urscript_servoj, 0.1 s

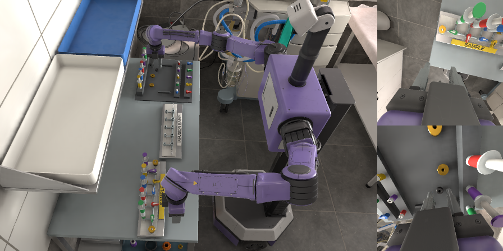R joints 76 41 113 39 -72 -110 -58, 634 -471 44, 0 0 -100, 100 -3 0, 32. L joints 153 55 15 93 -33 -88 40, 501 440 163, 0 0 -100, 5 -100 0, 50. Torso joints 768. Camera 496 864 1159, -3 -63 -78, -100 0 4
servoj([1.3315, 0.7164, 1.9704, 0.6725, -1.2497, -1.9196, -1.0049]) # right
rq_move(168) # right
servoj([2.6729, 0.9545, 0.2654, 1.6147, -0.5700, -1.5426, 0.6973]) # left
rq_move(120) # left
set_torso([0.768])

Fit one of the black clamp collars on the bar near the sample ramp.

servoj([1.3320, 0.7132, 1.9688, 0.6694, -1.2540, -1.9150, -1.0096]) # right
servoj([2.6718, 0.9541, 0.2660, 1.6138, -0.5694, -1.5426, 0.6970]) # left
